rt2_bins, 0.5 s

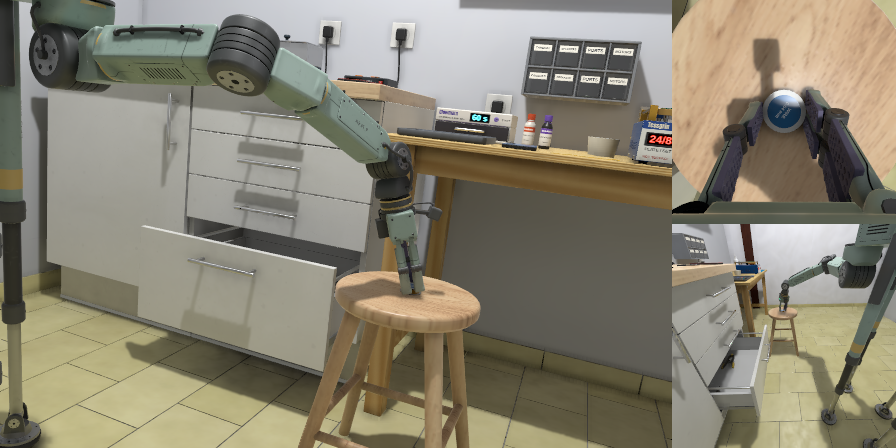R 858 -190 287, 28 -10 -95, -34 -94 0, 42. Camera 287 -1153 604, 37 91 -19, 93 -36 10

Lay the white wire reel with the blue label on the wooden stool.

0 128 128 130 128 128 128 129
